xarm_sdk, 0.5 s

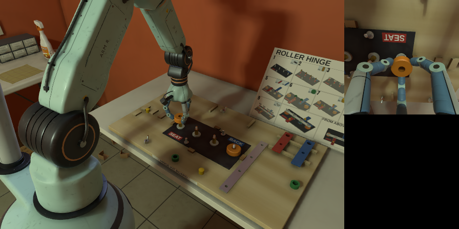R 443 55 75, 0 0 -100, 48 88 0, 41, tips 0 -28 146, 25 14 146, -25 14 146. Base. Camera -188 -453 650, 62 54 -57, 64 -77 -4
arm.set_servo_cartesian([443.1, 54.9, 74.6, -179.9, 0.2, 151.1])
arm.set_gripper_position(247)
arm.move_thumb(0.0, -28.5, 146.3)
arm.move_index(25.2, 14.3, 145.8)
arm.move_middle(-24.7, 14.2, 146.1)
base.move(0.0, 0.0, 0.0)

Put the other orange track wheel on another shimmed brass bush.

arm.set_servo_cartesian([443.1, 55.0, 69.9, -179.9, 0.2, 151.1])
arm.set_gripper_position(157)
arm.move_thumb(0.0, -15.4, 141.7)
arm.move_index(9.8, 5.9, 139.5)
arm.move_middle(-9.4, 3.6, 139.1)
base.move(-0.2, 0.1, 0.0)
